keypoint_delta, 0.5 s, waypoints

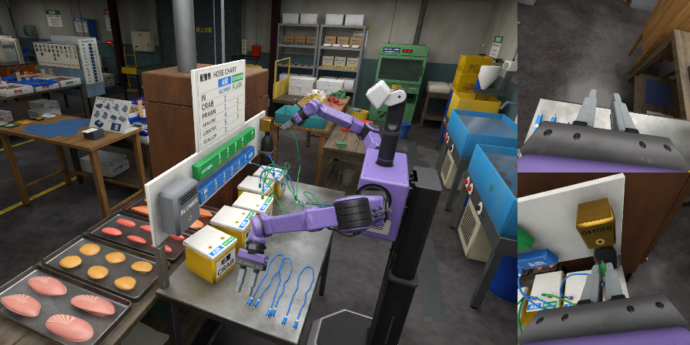R 167 543 1784, -71 64 28, 37 0 93, 12. L -25 773 751, -24 77 -60, -93 0 37, 28. Base. Camera 929, 1 43 90, 100 -3 0

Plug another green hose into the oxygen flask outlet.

R485499506504500511496500489 L500500500 B500500500
